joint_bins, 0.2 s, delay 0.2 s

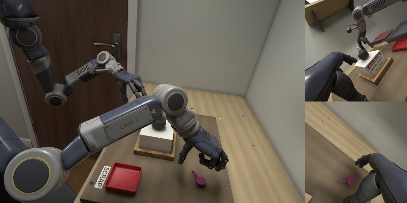R joints 20 65 -48 59 26 -76 31, 698 -196 93, 0 1 -100, 99 -17 0, 91, tips 15 -6 124, 23 100 125, 6 100 125, -10 40 66, -22 39 60. L joints 34 18 -27 109 61 -72 -43, 504 96 125, 38 -43 -82, -54 62 -57, 96, tips 15 12 123, 24 -104 125, 6 -106 125, -10 -40 66, -21 -39 60. Torso joints 515. Base. Camera 500 -583 514, 10 86 -49, 99 -7 8

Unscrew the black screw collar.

114 136 129 131 115 99 163 242 128 128 128 128 128 128 128 128 128 128 128 128 128 128 128 128 128 128 128 128 128 128 255 128 128 128 128 128 128 128 128 128 128 128 128 128 128 128 128 128 128 128
